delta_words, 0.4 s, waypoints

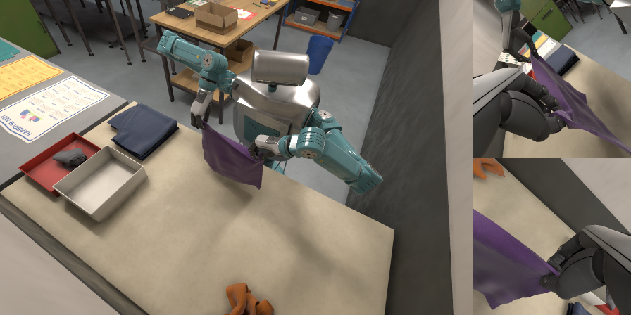R -82 591 611, 4 100 5, -55 6 -83, 0, tips 15 42 123, 20 56 125, 4 54 125. L 124 605 479, -14 99 8, 84 17 -51, 0, tips 18 -42 123, 23 -57 125, 5 -52 122. Base. Camera 1684, 6 79 61, 100 -7 0

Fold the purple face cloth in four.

R left 1 down 13 near 3t503519492i500486494m500494497 L left 3 down 26 near 2 ccw 1 tipleft 1t500482492i497513494m500500499 B500500500
